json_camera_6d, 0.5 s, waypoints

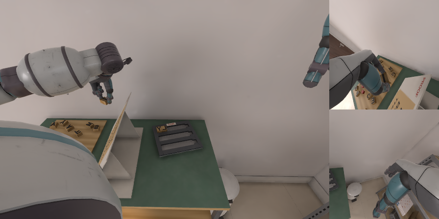R 325 -85 315, 0 80 60, 75 -40 53, 119, tips 21 -14 152, 30 130 154, 6 130 155. L -290 -54 729, -2 79 61, 87 32 -38, 20, tips 22 -29 153, 23 -84 155, 9 -56 79. Base. Camera 1493, 0 -80 -60
{"right": {"position": [0.325, -0.085, 0.315], "rotation": [-0.663, -0.448, 0.600, 0.749, -0.399, 0.529], "gripper": 0.119, "thumb": [0.021, -0.014, 0.152], "index": [0.030, 0.130, 0.154], "middle": [0.006, 0.130, 0.155]}, "left": {"position": [-0.290, -0.054, 0.729], "rotation": [0.499, -0.522, 0.692, 0.867, 0.321, -0.382], "gripper": 0.020, "thumb": [0.022, -0.029, 0.153], "index": [0.023, -0.084, 0.155], "middle": [0.009, -0.056, 0.079]}, "base": [0.000, 0.000, 0.000]}

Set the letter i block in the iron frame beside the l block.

{"right": {"position": [0.325, -0.087, 0.314], "rotation": [-0.663, -0.449, 0.599, 0.749, -0.400, 0.529], "gripper": 0.119, "thumb": [0.021, -0.014, 0.152], "index": [0.030, 0.130, 0.154], "middle": [0.006, 0.130, 0.155]}, "left": {"position": [-0.156, -0.115, 0.714], "rotation": [0.709, -0.426, 0.562, 0.705, 0.448, -0.549], "gripper": 0.005, "thumb": [0.023, -0.043, 0.150], "index": [0.025, -0.071, 0.151], "middle": [0.009, -0.055, 0.079]}, "base": [0.000, 0.000, 0.000]}
